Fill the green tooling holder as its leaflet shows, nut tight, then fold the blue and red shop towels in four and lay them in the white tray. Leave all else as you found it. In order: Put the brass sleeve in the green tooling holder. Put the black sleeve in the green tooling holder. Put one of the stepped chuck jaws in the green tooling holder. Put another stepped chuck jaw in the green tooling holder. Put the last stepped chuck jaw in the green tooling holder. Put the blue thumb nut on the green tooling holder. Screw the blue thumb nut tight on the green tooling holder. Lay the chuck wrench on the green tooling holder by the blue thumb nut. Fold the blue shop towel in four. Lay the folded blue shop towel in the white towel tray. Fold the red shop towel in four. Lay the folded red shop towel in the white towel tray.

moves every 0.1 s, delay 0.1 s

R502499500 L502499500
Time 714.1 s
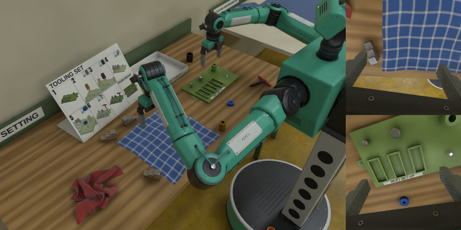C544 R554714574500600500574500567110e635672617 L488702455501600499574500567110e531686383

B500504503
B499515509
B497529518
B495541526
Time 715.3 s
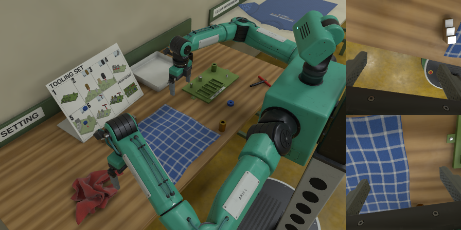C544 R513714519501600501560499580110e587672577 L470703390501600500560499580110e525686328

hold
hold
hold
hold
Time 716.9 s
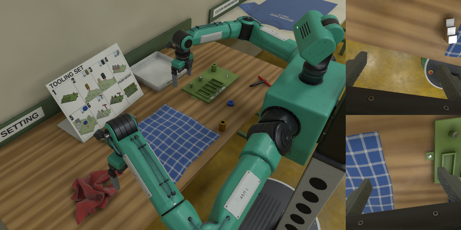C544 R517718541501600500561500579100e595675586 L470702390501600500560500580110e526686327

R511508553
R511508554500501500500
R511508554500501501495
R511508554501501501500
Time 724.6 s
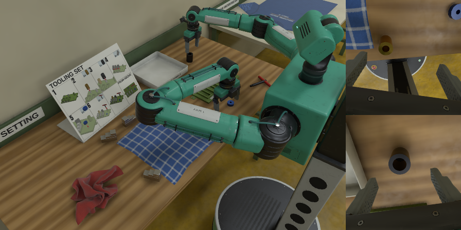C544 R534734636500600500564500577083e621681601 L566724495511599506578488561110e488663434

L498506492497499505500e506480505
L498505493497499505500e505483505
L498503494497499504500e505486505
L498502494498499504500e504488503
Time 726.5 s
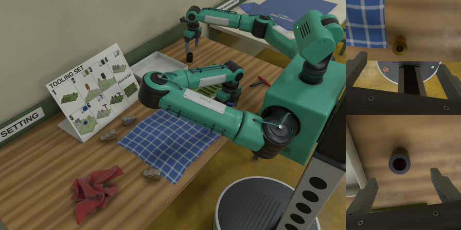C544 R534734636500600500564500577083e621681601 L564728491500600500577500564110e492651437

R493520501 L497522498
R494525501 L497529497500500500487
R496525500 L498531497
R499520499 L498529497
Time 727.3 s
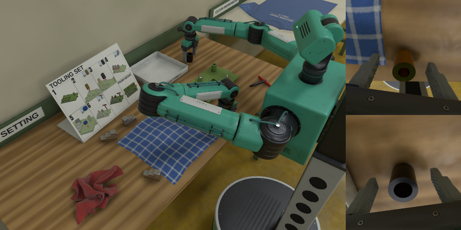C544 R531750637500600500564500577083e616689599 L562750489500600500577500564074e490665440

R500499498 L501503499
hold
hold
hold
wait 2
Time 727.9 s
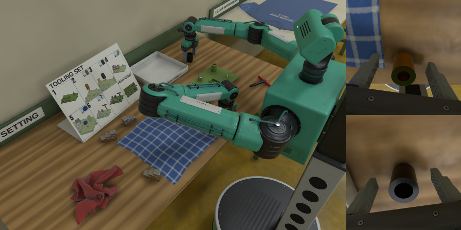C544 R531750637500600500564500577083e616689599 L563751489500600500577500564074e490666441

R501498498
hold
R500498498
hold
hold
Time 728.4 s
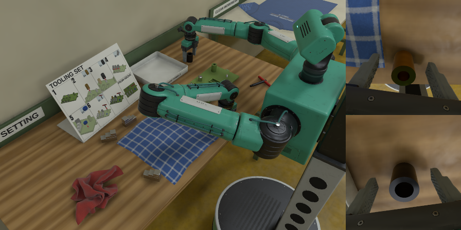C544 R531750637500600500564500577083e616689599 L563751489500600500577500564074e490666441

R501498499500500500460 L500500499500500501460
R501498499500500500460 L500500499500500501460
R501499499500500500460 L501499499500500500460
R501499498500500500460 L501499498500500500460
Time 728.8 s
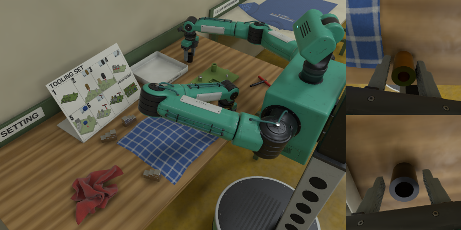C544 R531749637500600500564500577049e616689599 L562751489500600500577501564031e490666441

R500499498500500500460
R500499498500500500490
R501499498500500500490
R501499498500500500490
hold
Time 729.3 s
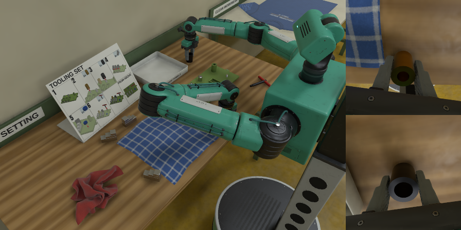C544 R531749637500600500564500577039e616689599 L562751489500600500577501564032e490666441

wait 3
L500493499
L500485499
L501473500
L500463501
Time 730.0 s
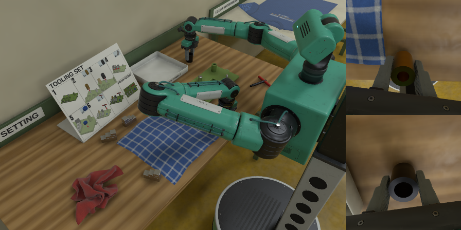C544 R531749637500600500564500577039e616689599 L562747489500600499577501564032e490664440

L497459508
L493461517501501500500
L487473531
L483487542500502500500e505497512
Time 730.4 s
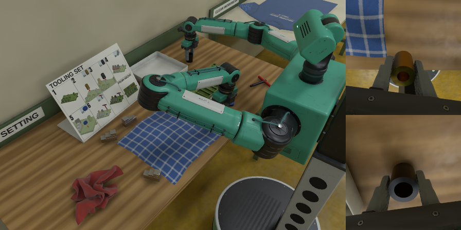C544 R531749637500600500564500577039e616689599 L560730495500600500577500563032e491654437

L481495547e507502519
L480498549501502500500e507506521
L479499549501502500500e507507522
L479500548501502501500
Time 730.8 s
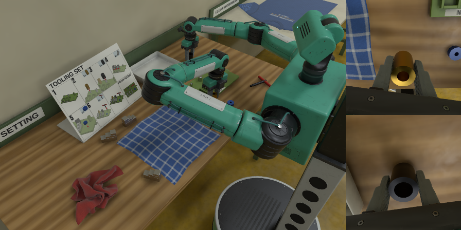C544 R531749637500600500564500577039e616689599 L550728520500600500579500561032e494655447

L480500548501502501500
L481500548501502501500
L480499549501502501500
R500499499 L480499549e517508530
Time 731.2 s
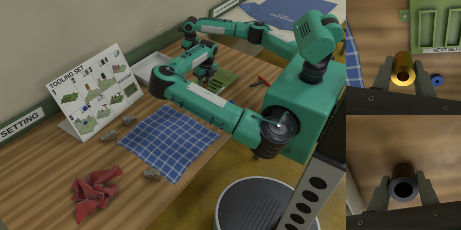C544 R531749637500600500564500577039e616689599 L541729542500600500581500558032e500659459

L480500548501502500500e519509531
L481501547e521512532
L482506541501502501500
L486511533
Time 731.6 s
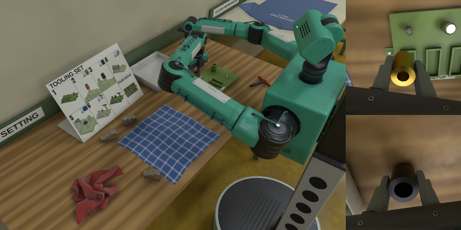C544 R531749637500600500564500577039e616689599 L532730562500600500583500556032e508664473

L491514520
L496513509
L499507502
hold
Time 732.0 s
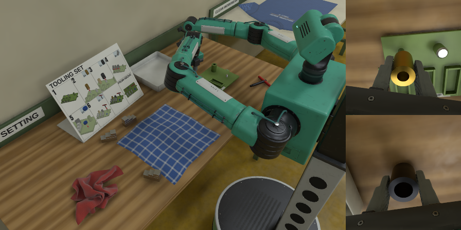C544 R531749637500600500564500577039e616689599 L530736569499600501583500556032e512668477

hold
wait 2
L500500497
L501503495
L501505494
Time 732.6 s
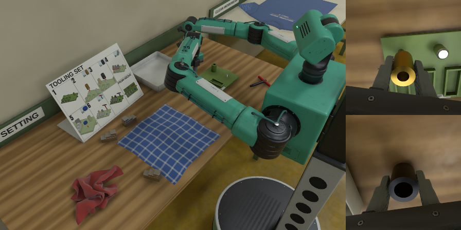C544 R531749637500600500564500577039e616689599 L530736568499600501583500556032e511668477

L501506494
L501506495
L501506497
L500506498
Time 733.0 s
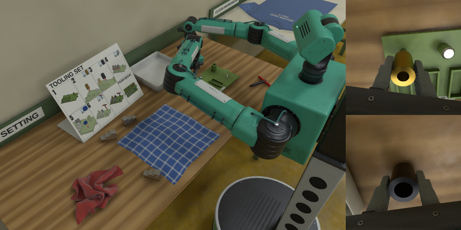C544 R531749637500600500564500577039e616689599 L530740566499600501583500556032e510670476

L500506499
L500508499e503505505
L500512498e503505505
L500511498
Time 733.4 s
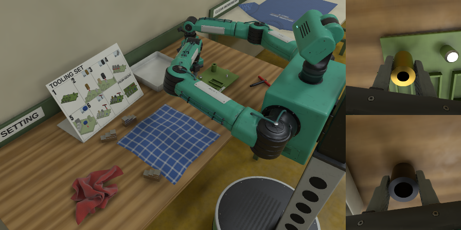C544 R531749637500600500564500577039e616689599 L530743566499600501583500556032e510672476

L501509499
L500505499
L500502498
L501500498
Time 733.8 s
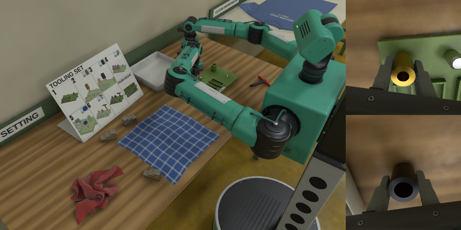C544 R531749637500600500564500577039e616689599 L530748566499600501583500556032e510674477

hold
hold
L501501499500500500518
hold
hold
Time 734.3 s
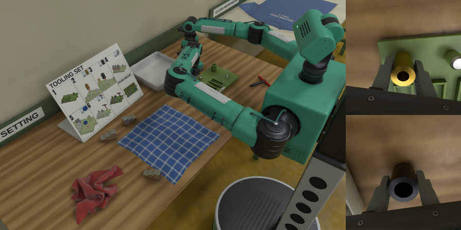C544 R531749637500600500564500577039e616689599 L530748566499600501583500556042e510674477

hold
L500498498
hold
hold
L500499499
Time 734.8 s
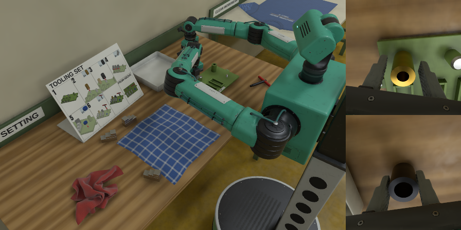C544 R531749637500600500564500577039e616689599 L530749566499600501583500556049e510674477

hold
R501496499 L500496499
R501491499 L500490498
R501480498 L500480497
R501468497e498483500 L499469496500499500500
R501460494 L491467490500494500503
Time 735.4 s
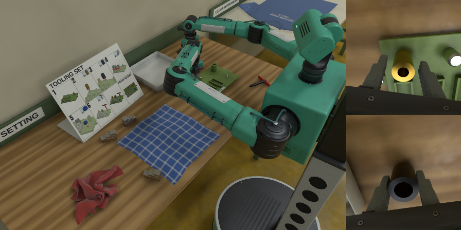C544 R531745637500600500564500577039e617685599 L530743566499600501583500556049e510670475

R503458488 L480471481500486500500
R505466476 L470481474500479500500e483487477
R508478464 L463492468500475499500e479492470
R511489456 L459498465500473499503e478496467
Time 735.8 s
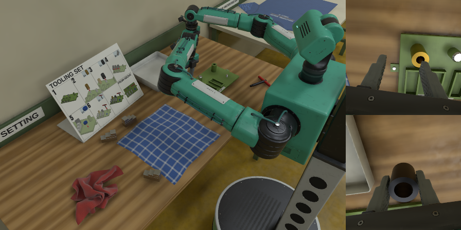C544 R532731631500600500564500577039e621680601 L522733559499600500571501571053e504665468

R511496451500501500500 L459500464500472500500e480498468
R511499450 L460500465500472500500e482499467
R512499450 L459500465500472500500e484499467
R512499450 L458500464500472500504
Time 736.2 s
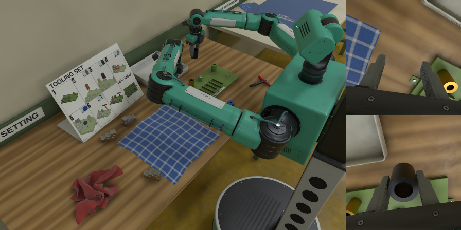C544 R537728609500600501565500576039e631680605 L502733542499600500529500596056e493662448

R511500450 L459500464500472500500
R510502453 L459500464500472500500
R509506458e499504500 L460500465500472499500e491501471
R507510468499501500500e498504499 L460500465500472499505e493499472
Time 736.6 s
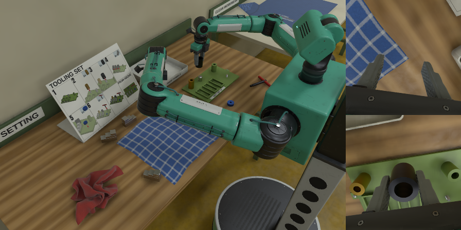C544 R542729590500600501565500576039e633681605 L485733529499600500492500600060e489662437

R504511481 L459500465500472500500e494500473
R502508491 L460500465500472500500e495502475
L461500466500473500500e496503477
R501499499 L467499471500477501500e497504482
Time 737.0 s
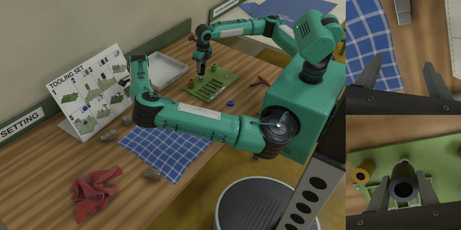C544 R543734581500600500566500575039e633683605 L465734512501600500446501584065e486662420

L476499478500483501500e498503489
L486500487500490500503e499503496
L495499495e500501501
hold
